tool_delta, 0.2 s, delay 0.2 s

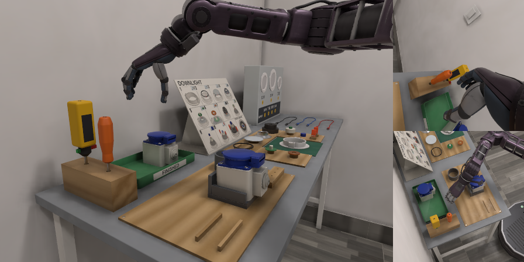R -110 50 553, -11 97 21, -99 -11 1, 62, tips 12 2 104, 17 76 105, 3 77 105, -11 77 102, -23 78 91. Base. Camera 283, 0 23 97, 100 0 0

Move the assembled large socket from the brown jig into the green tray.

R512421513491493465500t500500500i500499500m500500500r500499500l500500500 B500500500
